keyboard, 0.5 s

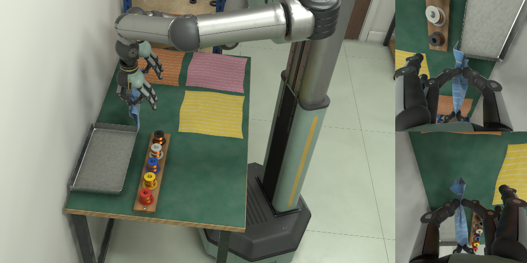R -173 1117 1414, 2 100 0, 100 -2 -2, 0, tips 0 -11 144, 23 78 145, 0 7 144, -23 78 145. L -184 1116 1240, 2 100 0, -100 2 3, 0, tips 0 11 144, 23 -78 145, 0 -6 144, -23 -78 145. Base. Camera 1294, 3 71 70, 100 -4 0

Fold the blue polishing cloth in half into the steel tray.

R> a13 r1 s21 e1 j2 x1 L> a14 r1 s20 e1 j2
